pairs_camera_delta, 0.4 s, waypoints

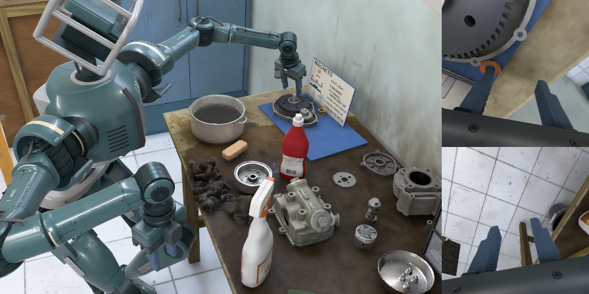R -120 231 1046, 1 79 61, 61 -49 63, 40. L 267 -220 1871, 17 67 72, -70 -44 57, 54. Base. Camera 1001, 0 -79 -61

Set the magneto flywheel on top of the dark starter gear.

R: position x=+0 y=+0 z=+0 rotation rx=+0.3 ry=-0.1 rz=+0.2 | L: position x=-5 y=-48 z=-66 rotation rx=+0.1 ry=+0.0 rz=+0.2 | base forward=+0 left=-1 turn_left=+0.0
